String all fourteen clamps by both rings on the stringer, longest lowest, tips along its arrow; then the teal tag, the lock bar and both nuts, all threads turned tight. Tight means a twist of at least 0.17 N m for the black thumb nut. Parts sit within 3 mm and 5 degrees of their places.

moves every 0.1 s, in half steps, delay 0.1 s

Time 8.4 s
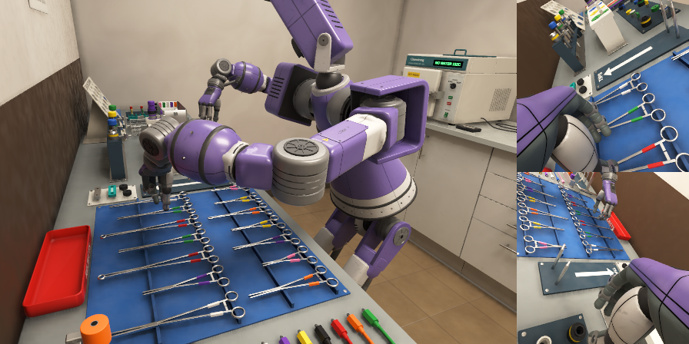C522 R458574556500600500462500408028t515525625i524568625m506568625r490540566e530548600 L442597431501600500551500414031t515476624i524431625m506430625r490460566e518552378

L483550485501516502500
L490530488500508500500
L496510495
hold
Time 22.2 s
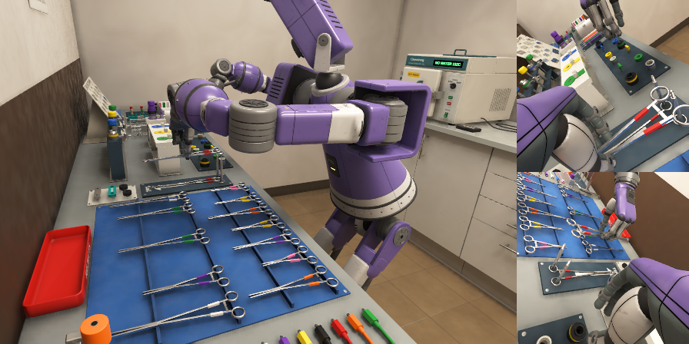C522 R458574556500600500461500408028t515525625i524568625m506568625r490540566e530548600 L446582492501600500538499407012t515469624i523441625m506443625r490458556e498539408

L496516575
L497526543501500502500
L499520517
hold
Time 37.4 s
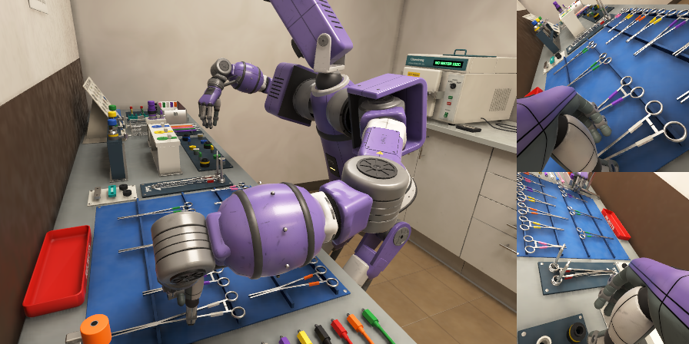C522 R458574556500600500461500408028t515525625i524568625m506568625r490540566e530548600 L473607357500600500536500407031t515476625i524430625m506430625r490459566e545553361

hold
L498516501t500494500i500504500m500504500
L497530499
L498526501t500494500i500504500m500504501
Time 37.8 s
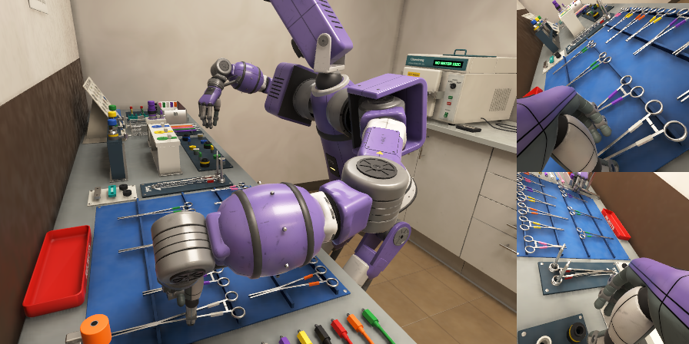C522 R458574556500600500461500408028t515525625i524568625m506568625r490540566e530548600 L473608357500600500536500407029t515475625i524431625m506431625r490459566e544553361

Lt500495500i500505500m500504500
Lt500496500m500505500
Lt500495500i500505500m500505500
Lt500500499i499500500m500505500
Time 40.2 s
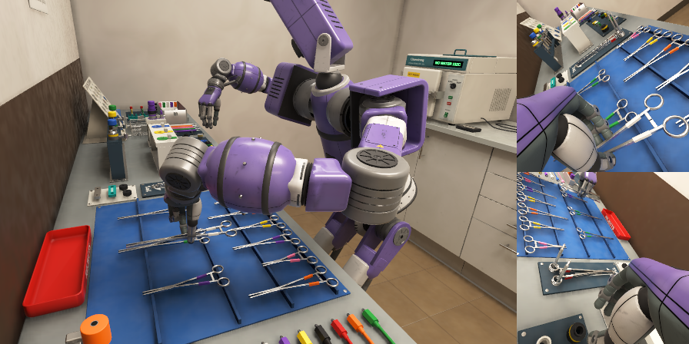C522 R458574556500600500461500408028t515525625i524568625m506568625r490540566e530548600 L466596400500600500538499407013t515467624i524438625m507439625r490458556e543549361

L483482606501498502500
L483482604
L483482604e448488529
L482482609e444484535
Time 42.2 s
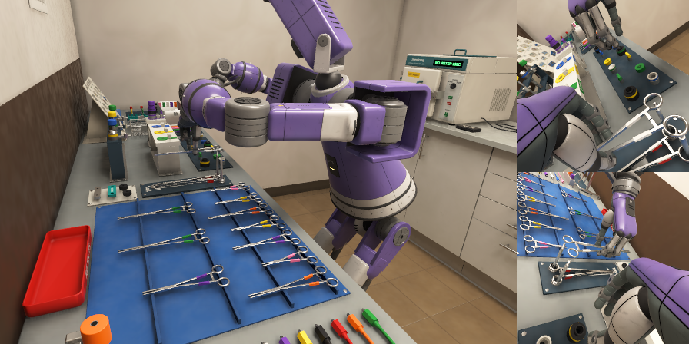C522 R458574556500600500461500408028t515525625i524568625m506568625r490540566e530549600 L449585506500600500540500408013t516467625i524438625m507439625r490457556e495540420

hold
L500498500
L500502500
L500514500
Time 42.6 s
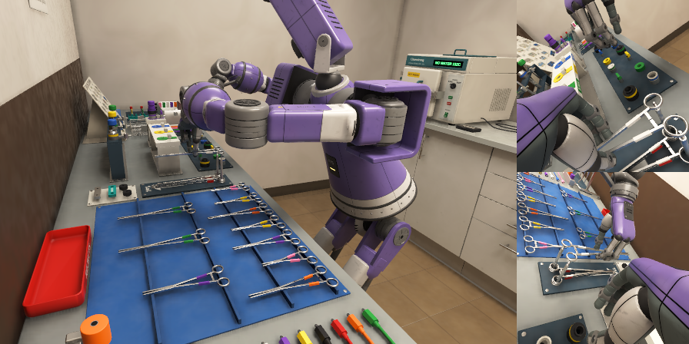C522 R458574556500600500461500408028t515525625i524568625m506568625r490540566e530549600 L449586506500600500540500408013t516467625i524438625m507439625r490457556e495541420

L499528498
L499534498
L500534500e502510499
L502522499e499504503
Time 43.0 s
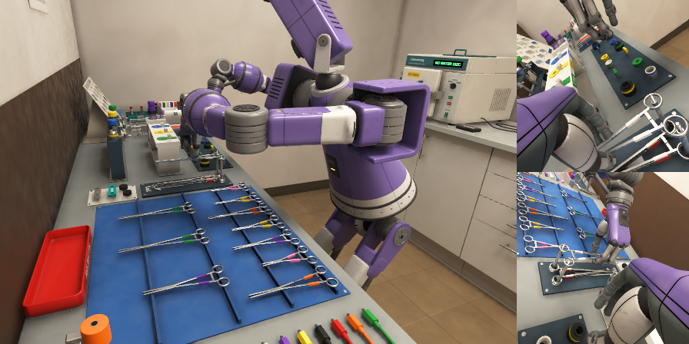C522 R458574556500600500461500408028t515525625i524568625m506568625r490540566e530549600 L449592506500600500540500408013t516467625i524438625m507439625r490457556e495544420

hold
hold
hold
L498518501
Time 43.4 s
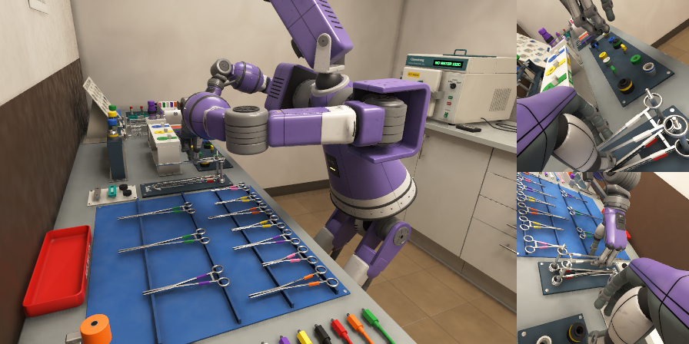C522 R458574556500600500461500408028t515525625i524568625m506568625r490540566e530548600 L449594506500600500540500408013t516467625i524438625m507439625r490457556e495545420

L498540501497500499500
L501556502
L501556502497502499500
L500550500
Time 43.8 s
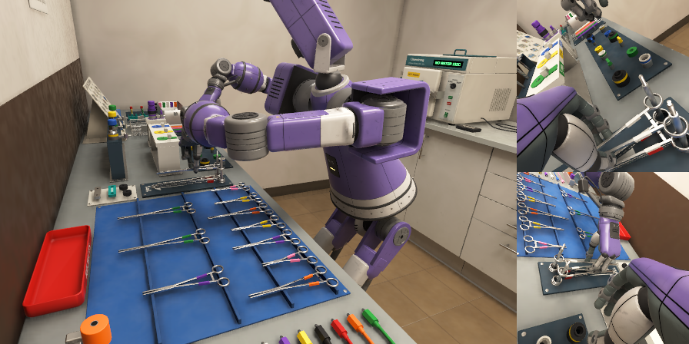C522 R458574556500600500461500408028t515525625i524568625m506568625r490540566e530548600 L449602506501600499540499408013t516467625i524438625m507439625r490457556e495548421

L500536500499502498500
L501520502
hold
hold
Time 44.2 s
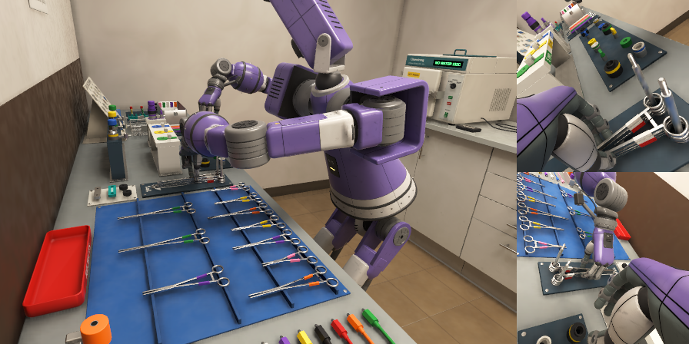C522 R458574556500600500461500408028t515525625i524568625m506568625r490540566e530548600 L449609506502600498539498408013t516467625i524438625m507439625r490457556e496553422

hold
Lt501495498i499503499m500502499
Lt500501500i500501500m500501500
Li500499500m500499500
Lt500501500i500498500m500498500
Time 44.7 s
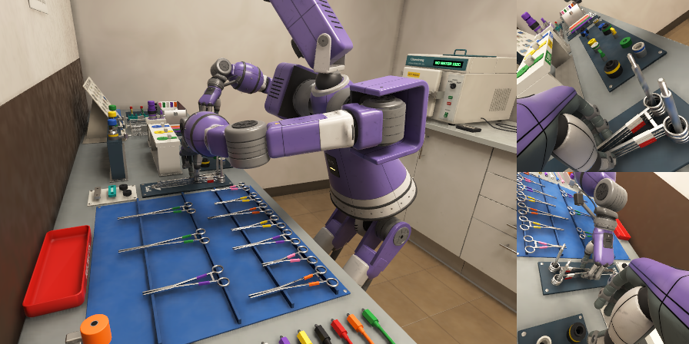C522 R458574556500600500461500408028t515525625i524568625m506568625r490540566e530548600 L449609506502600498539498408015t516468625i524438625m507439625r490457556e496553422

Lt500501500i500497500m500497500
Lt500502500i500497500m500497500
Lt500508500i500493500m500493500r500502504
Li500495500r500503506
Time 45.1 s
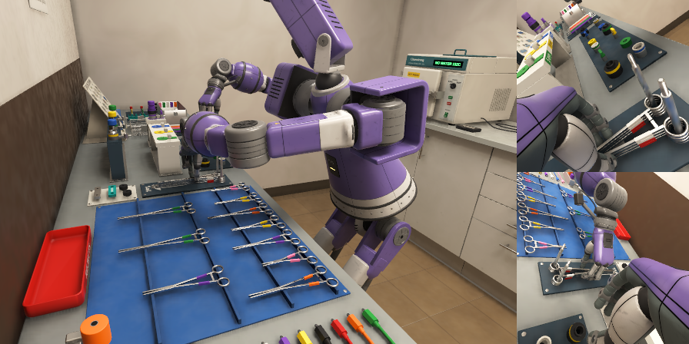C522 R458574556500600500461500408028t515525625i524568625m506568625r490540566e530548600 L449609506502600498539498408019t515470625i524435625m507436625r490457556e496553422

Lt500505499r500503507
Lr500501506
Lr500500504
hold
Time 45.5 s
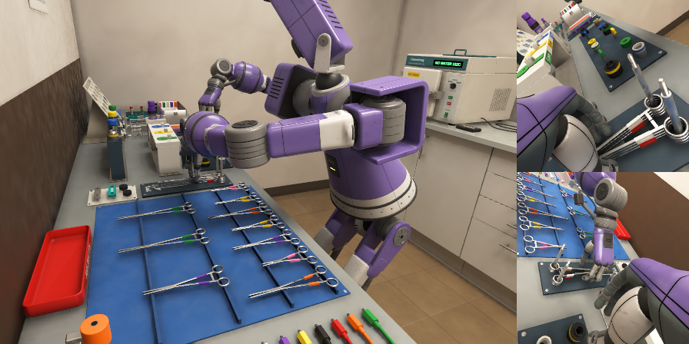C522 R458574556500600500461500408028t515525625i524568625m506568625r490540566e530548600 L449609506502600498539498408031t515477624i524430625m507430625r490460563e496553422

Lr500500501
Lr500500501
L499486498
L498458494i499500500
L493450471
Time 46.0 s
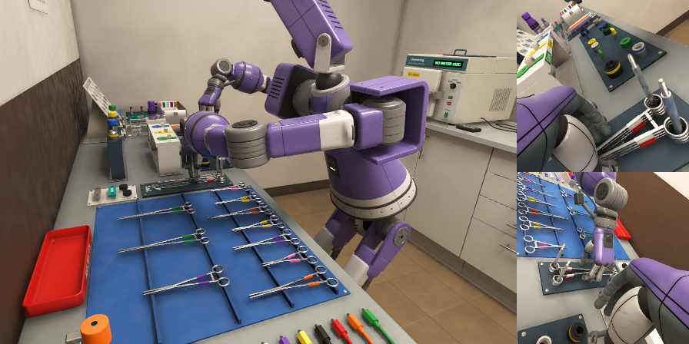C522 R458574556500600500461500408028t515525625i524568625m506568625r490540566e530548600 L449608506502600498539498408031t515477624i524430625m507430625r490460566e496553422

L485468433
L478488404
L478498398
L480500397501500502500
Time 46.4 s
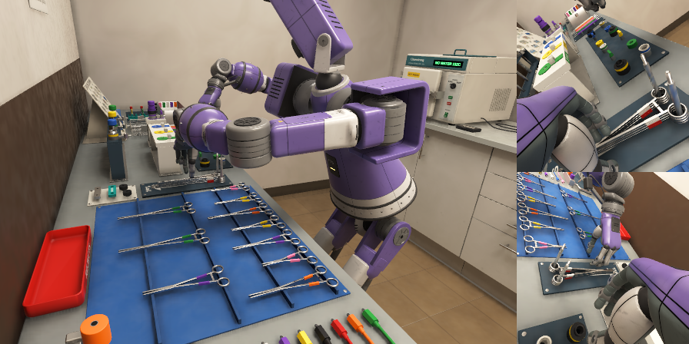C522 R458574556500600500461500408028t515525625i524568625m506568625r490540566e530548600 L446601494501600498539498408031t515477624i523430625m507430625r490460566e497550413

L479500395501500502500
L477500394e526506443
L478502396e526500450
L478506398500500500500e524504457
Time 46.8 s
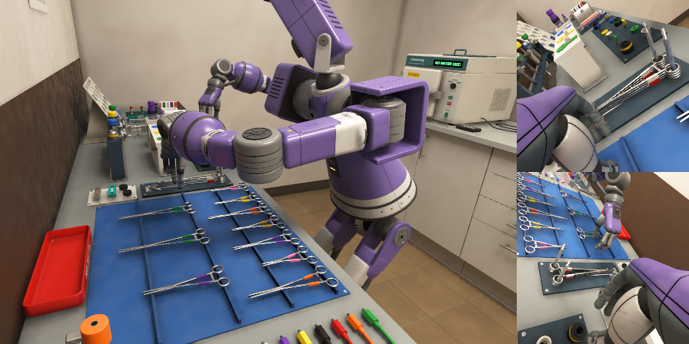C522 R458574556500600500461500408028t515525625i524568625m506568625r490540566e530548600 L442601473500600499539499408031t515477624i523430625m507430625r490460566e503552400

L479512402e524510463
L482522416500500500500e521512472
L488530443
L492528469500500500500
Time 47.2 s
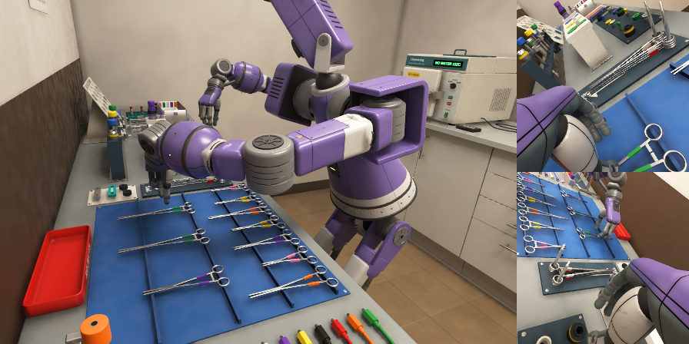C522 R458574556500600500461500408028t515525625i524568625m506568625r490540566e530548600 L437603452500600500539500408031t515477624i523430625m507430625r490460566e507554392

L497514490
L499504498
hold
hold
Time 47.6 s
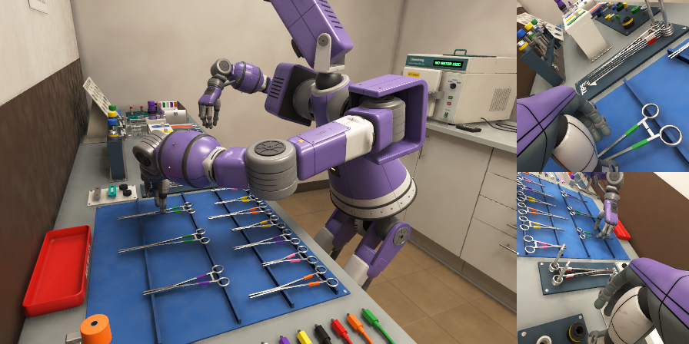C522 R458574556500600500461500408028t515525625i524568625m506568625r490540566e530548600 L436607448500600500539500408031t515477624i523430625m507430625r490460566e508556391

L500516500t500496500i500505500m500505500
L500528500
L500524500i500505500m500505500
Lt500497500i500505500m500505500
L500502500t500497500i500505500m500505500
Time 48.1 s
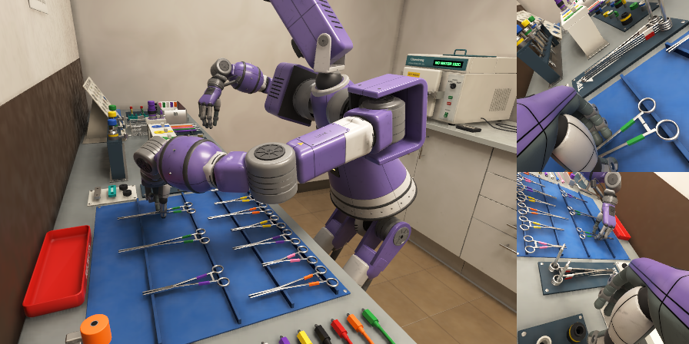C522 R458574556500600500461500408028t515525625i524568625m506568625r490540566e530548600 L437611448500600500539500408023t515473624i523435625m507435625r490460566e508558392

Li500505500m500505500
Lt499497500i500505500m500505500
Lt499501500i500501500m500505500
Li500501500m499501500
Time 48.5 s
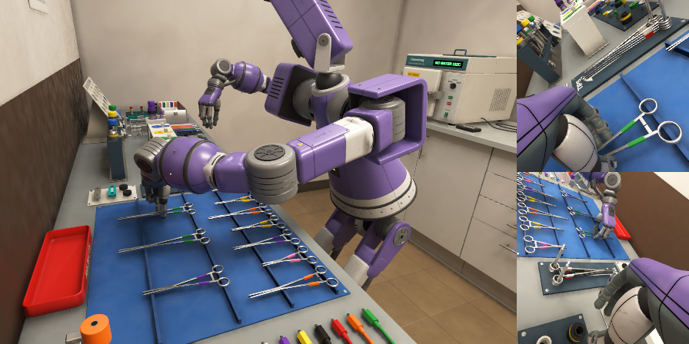C522 R458574556500600500461500408028t515525625i524568625m506568625r490540566e530548600 L437611448500600500539500408016t515471624i524440626m507441625r490460566e508558392

Lt501495499i500503499m499501499r500500499
Lt501489497i499505498m499502498r500500497
Lt501488497i499505498m500503498
Li499506498m500504498r500500497
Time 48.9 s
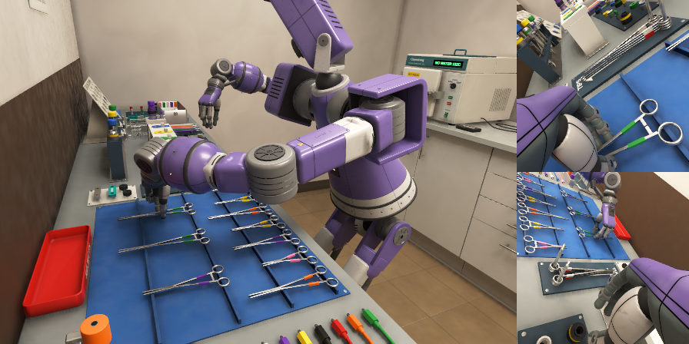C522 R458574556500600500461500408028t515525625i524568625m506568625r490540566e530548600 L437611448500600500539500408014t515470624i523441625m506442625r490460564e508558392

Lr500500497
L500494500t501491498
L501472504r500500497
L502448512
L509438535r500499497
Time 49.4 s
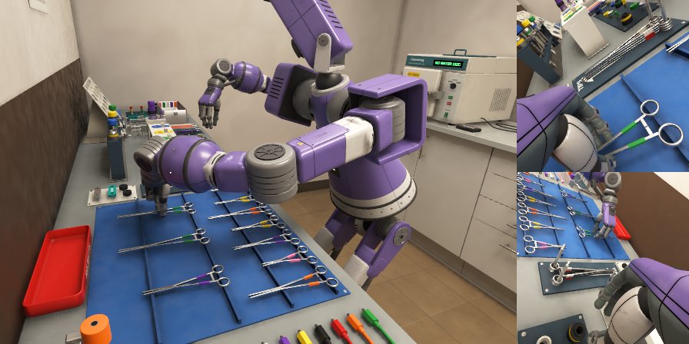C522 R457574556500600500461500408028t515525625i524568625m506568625r490540566e530548600 L437609448500600500539500408014t515470624i524441625m506442625r490460560e508557392

L515440560
L519446580e481466521
L520450590500498500500r500499498e481462525
L522456590e479468532
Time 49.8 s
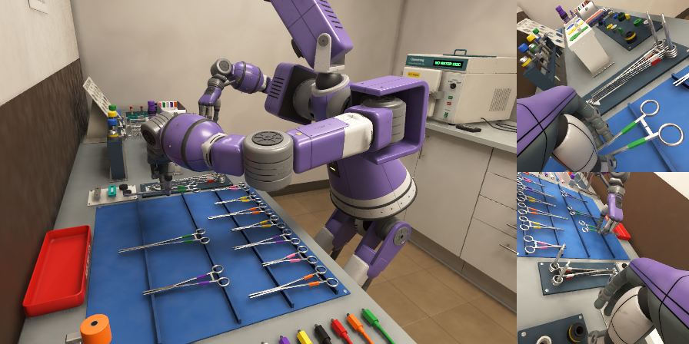C522 R458574556500600500461500408028t515525625i524568625m506568625r490540566e530548600 L439597460500600500539500408014t515470624i524441625m506442625r490459557e506551394

L523456591502500499500e478470536
L522456590502500499500
L521460588
L523466591
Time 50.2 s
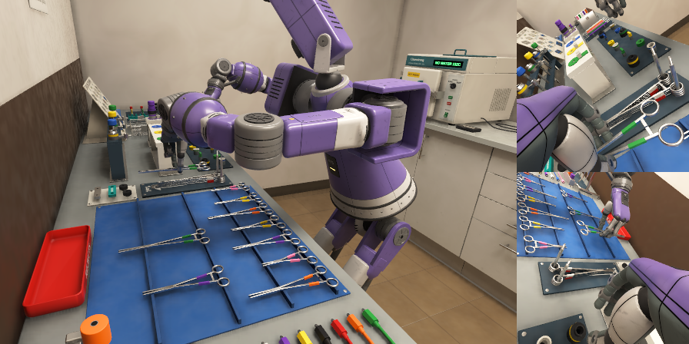C522 R458574556500600500461500408028t515525625i524568625m506568625r490540566e530549600 L444587478500600500540500408014t515470624i524441625m506442625r490458556e501544401

L522474596
L522488596
L522500590e484488562
L517516568
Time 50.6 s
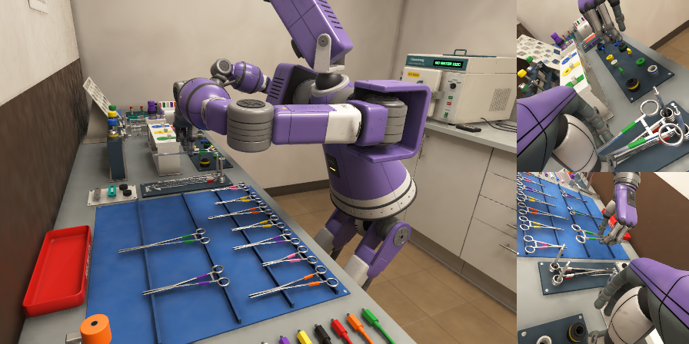C522 R458574556500600500461500408028t515525625i524568625m506568625r490540566e530549600 L448582498500600500540500408014t515470624i524441625m506442625r490458556e497540413

L507524536
L504520513
L501508504
hold
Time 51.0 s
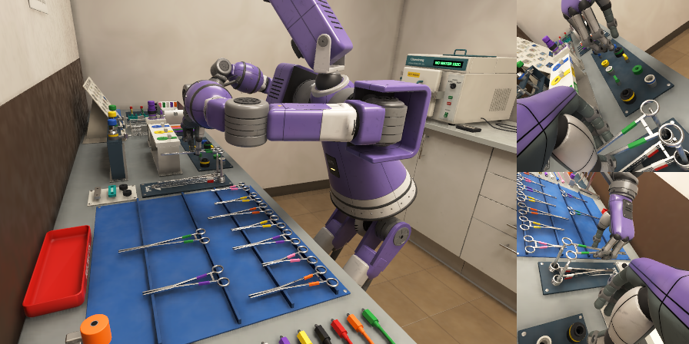C522 R458574556500600500461500408028t515525625i524568625m506568625r490540566e530549600 L451586508500600500540500408014t515470624i524441625m506442625r490458556e495540420

L500500500
L500502500
L498514501
L498528501
L499536503
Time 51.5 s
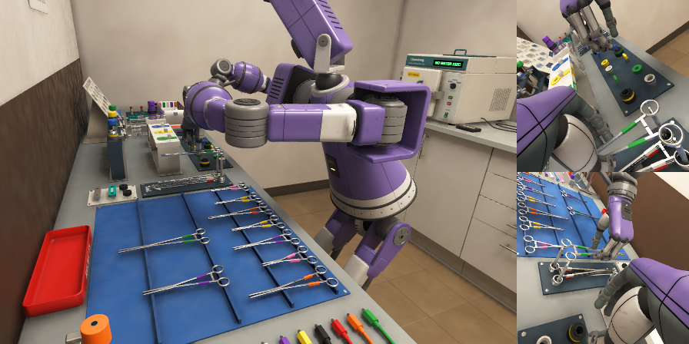C522 R458574556500600500461500408028t515525625i524568625m506568625r490540566e530549600 L451587508500600500540500408014t515470624i524441625m506442625r490458556e495541421

L500534500t502490498m500504499r500499500
L500522500
hold
L500500500
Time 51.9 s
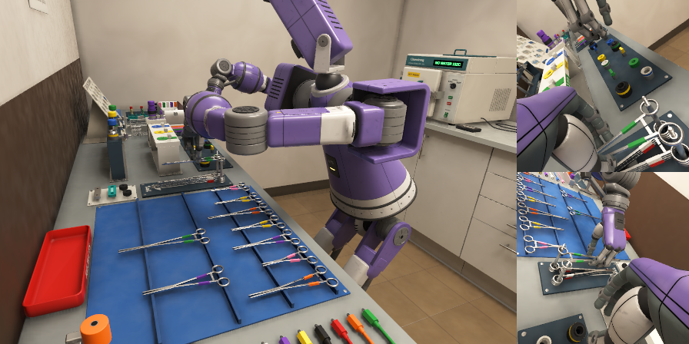C522 R458574556500600500461500408028t515525625i524568625m506568625r490540566e530549600 L451594508500600500540500408014t515470624i524441625m506442625r490457556e495545421

hold
L500502500
L500518500
L500536500
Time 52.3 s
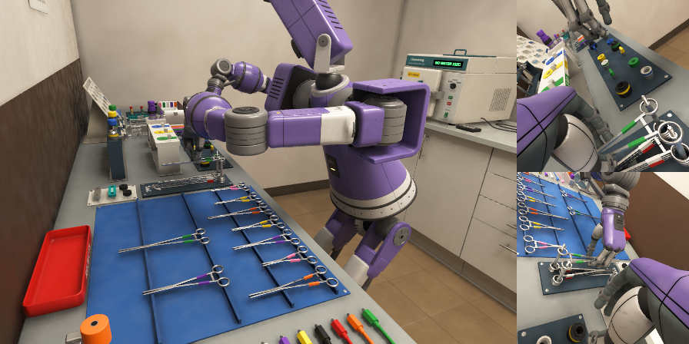C522 R458574556500600500461500408028t515525625i524568625m506568625r490540566e530549600 L451594508500600500540500408013t515470624i524441625m506442625r490457556e495545421

L501548497e501516502
L501552497498500501500e503520501
L499546498
L500536500
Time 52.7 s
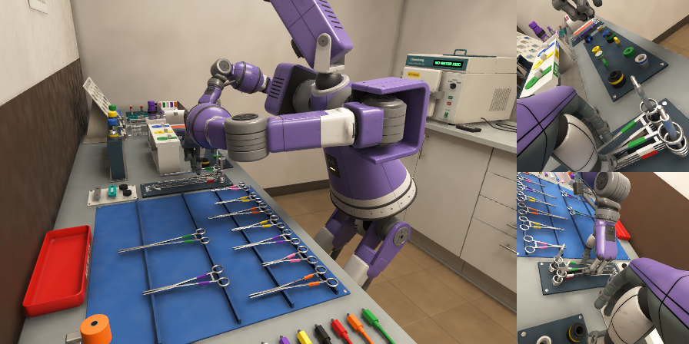C522 R458574556500600500461500408028t515525625i524568625m506568625r490540566e530548600 L451604508500600499540499408013t515470624i524441625m506442625r490457556e495549421

L500518500e504520501
hold
hold
hold
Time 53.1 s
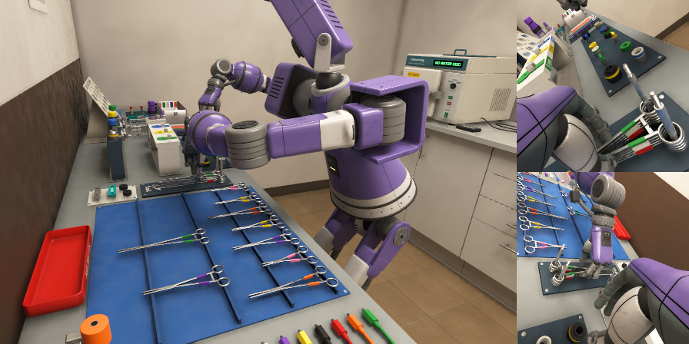C522 R458574556500600500462500408028t515525625i524568625m506568625r490540566e530548600 L451607508500600499540499408013t515470624i524441625m506442625r490457556e496553422

Lt501492498i499504499m500503499
L500500500t500497500i500501500m500501500
Lt500501500i500499500m500499500
Lt500501500m500499500
Lt500502500i500498500m500498500
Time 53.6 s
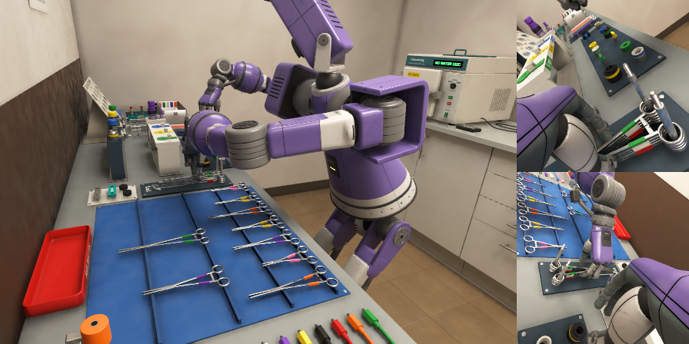C522 R458574556500600500461500408028t515525625i524568625m506568625r490540566e530548600 L451607508500600499540499408015t515471625i524440626m507441626r490457556e496553422

Lt500502500i500498500m500497500
Lt500505500i500493500m500493500r500501502
Lt500505500i500492500m500490500r500501505
Lt500503500r500503506
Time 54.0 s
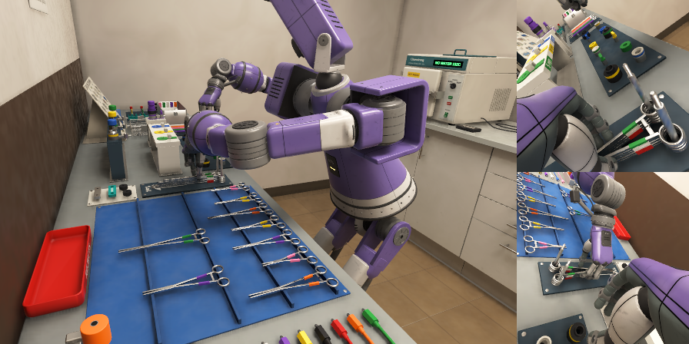C522 R458574556500600500461500408028t515525625i524568625m506568625r490540566e530548600 L451607508500600499540499408022t515474625i524437626m507437626r490457556e496553422

Lr500502506
Lr500501505
Lt500499500
Lr500500502
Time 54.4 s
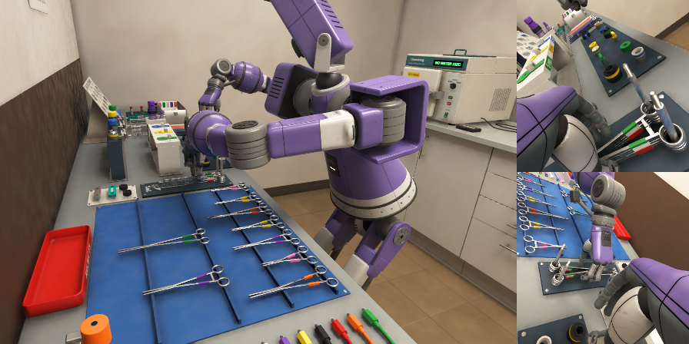C522 R458574556500600500461500408028t515525625i524568625m506568625r490540566e530548600 L451607508500600499540499408032t515477625i524430626m507430626r490460564e496553422

hold
L501496497r500500501
L501476491
L501458477
L498464442
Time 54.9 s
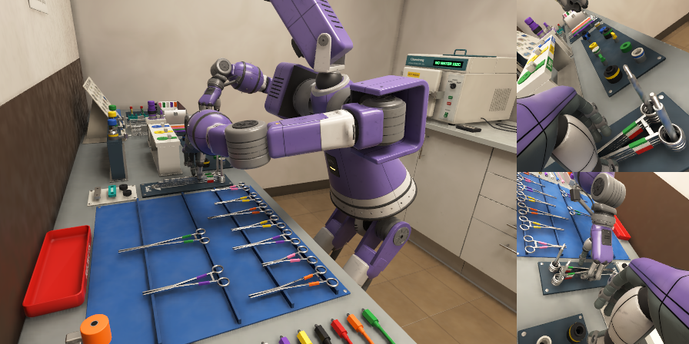C522 R458574556500600500461500408028t515525625i524568625m506568625r490540566e530548600 L451606507500600499540499408031t515476625i524430626m507430626r490460566e496552421

L500484408
L499498391e528500409
L502502392e532500414
L500500395e536502421
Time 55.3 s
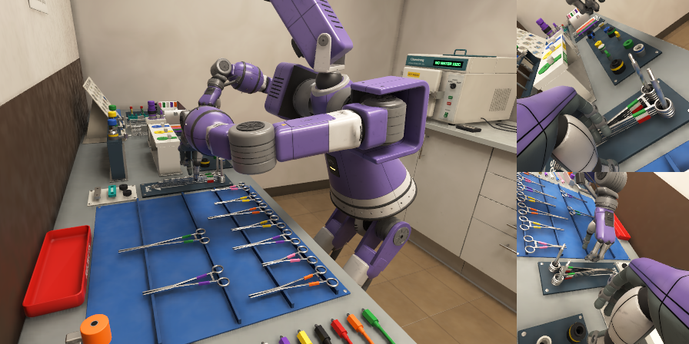C522 R458574556500600500461500408028t515525625i524568625m506568625r490540566e530548600 L451601491500600499540500408031t515476625i524430626m507429626r490460566e500551406

L502500392e541504424
L502500392e543504432
L502502392e545504436
L500500393e545504442
